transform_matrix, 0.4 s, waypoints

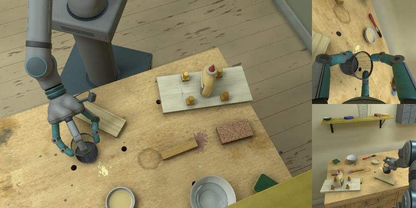R 227 -588 87, 56 -60 -58, -44 -80 41, 66, tips 0 -48 178, 28 16 174, -39 29 178. Camera 492 -785 1003, -8 40 -91, 97 25 2
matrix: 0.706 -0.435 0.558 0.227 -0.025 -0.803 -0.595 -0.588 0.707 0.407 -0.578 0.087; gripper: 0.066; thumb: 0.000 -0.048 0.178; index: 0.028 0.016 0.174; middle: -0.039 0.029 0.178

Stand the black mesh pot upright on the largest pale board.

matrix: 0.706 -0.421 0.569 0.230 -0.012 -0.811 -0.586 -0.585 0.708 0.407 -0.578 0.105; gripper: 0.047; thumb: 0.000 -0.031 0.173; index: 0.023 0.013 0.173; middle: -0.023 0.010 0.172
